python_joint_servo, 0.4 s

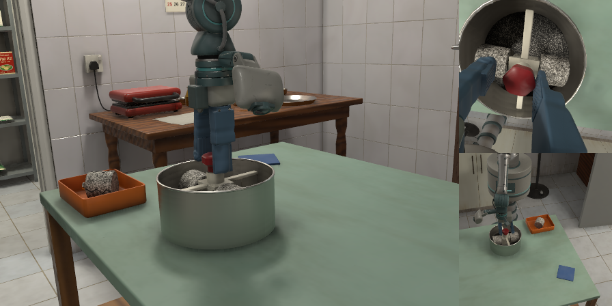R joints -7 53 82 0 45 167, 672 78 895, 0 0 -100, 33 -94 0, 57. Torso joints 246. Camera 577 -661 1101, 14 96 -24, 99 -16 -5
arm.servo_j([-0.120, 0.931, 1.424, 0.005, 0.782, 2.921])
arm.gripper.move(0.057)
torso.move(0.246)

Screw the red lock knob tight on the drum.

arm.servo_j([-0.135, 0.968, 1.342, -0.008, 0.827, 2.134])
